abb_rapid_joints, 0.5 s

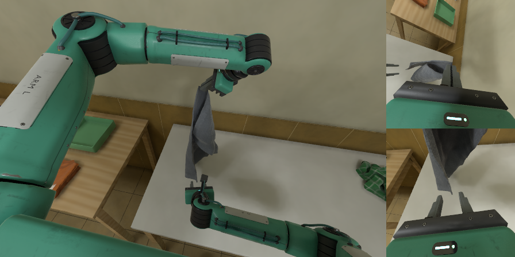R joints 33 16 -88 102 -17 -74 80, 480 66 981, 76 19 -63, 25 -97 0, 41. L joints 105 11 -100 89 72 -115 169, 639 79 1385, 35 60 -71, 90 -1 44, 3. Torso joints 912. Base. Head 12 46. Camera 136 16 1704, 68 14 -72, 20 -98 0
T_ROB_R: MoveAbsJ [32.8,16.1,-87.8,102.0,-17.0,-74.3,79.9], vmax, fine, tool0;
T_ROB_R: g_MoveTo 41.1;
T_ROB_L: MoveAbsJ [105.0,10.9,-99.5,89.3,72.2,-115.1,169.2], vmax, fine, tool0;
T_ROB_L: g_MoveTo 2.7;
Set_torso [911.7];
Set_base [0.0,0.0,0.0];
Set_head [11.6,45.9];

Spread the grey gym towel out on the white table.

T_ROB_R: MoveAbsJ [32.6,15.0,-87.4,100.3,-17.6,-73.6,80.5], vmax, fine, tool0;
T_ROB_L: MoveAbsJ [105.0,10.9,-99.5,89.3,72.2,-115.1,169.3], vmax, fine, tool0;
T_ROB_L: g_MoveTo 3.7;
Set_base [0.0,0.1,0.0];
Set_head [11.4,45.9];
